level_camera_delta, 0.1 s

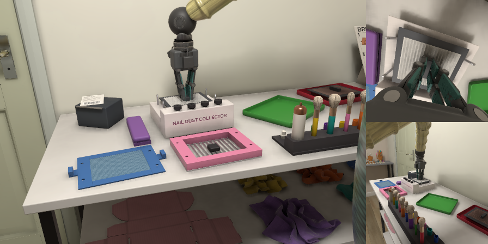R -4 294 1007, 0 100 0, 95 0 30, 12. Base. Camera 387, -2 37 93, 100 4 0

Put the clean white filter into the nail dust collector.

R500504500500500500496
